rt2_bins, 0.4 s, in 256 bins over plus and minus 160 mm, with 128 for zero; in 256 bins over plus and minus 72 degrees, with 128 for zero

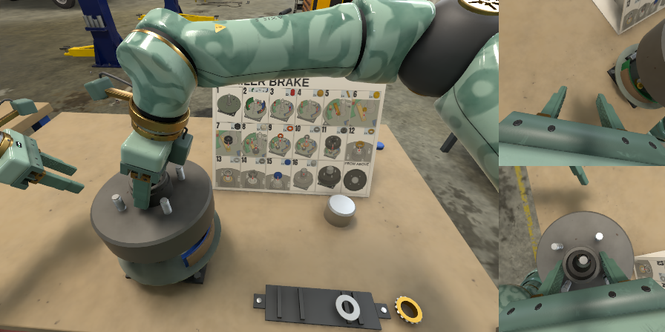R 475 86 1021, 10 34 -94, 96 -28 0, 64. L 595 274 954, 25 -44 -86, -88 -47 -1, 56. Base. Head -12 42. Camera 185 -17 1299, 72 -15 -67, -21 -98 0

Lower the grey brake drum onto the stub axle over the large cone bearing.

0 127 128 98 128 128 128 136 128 128 128 128 128 128 126 128 128 128 128 128
